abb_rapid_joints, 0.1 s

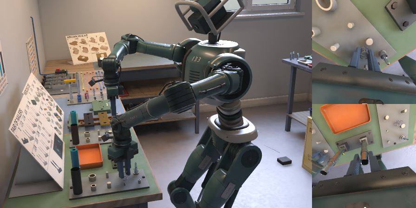R joints 104 21 -103 93 -78 82 -107, 462 -52 976, 0 0 -100, -7 -100 0, 26. L joints 95 40 -122 98 90 -61 -3, 459 210 814, 0 0 -100, -86 -51 0, 21. Torso joints 381. Base. Camera 581 1391 1498, -20 -92 -33, -98 22 -3
T_ROB_R: MoveAbsJ [103.5,21.1,-102.5,92.7,-77.5,82.3,-106.6], vmax, fine, tool0;
T_ROB_R: g_MoveTo 25.8;
T_ROB_L: MoveAbsJ [95.1,40.4,-122.2,97.9,90.0,-60.9,-3.0], vmax, fine, tool0;
T_ROB_L: g_MoveTo 21.1;
Set_torso [381.5];
Set_base [0.0,0.0,0.0];

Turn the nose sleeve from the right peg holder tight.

T_ROB_R: MoveAbsJ [101.9,21.5,-100.3,93.0,-79.3,83.9,-133.4], vmax, fine, tool0;
T_ROB_L: g_MoveTo 0.0;
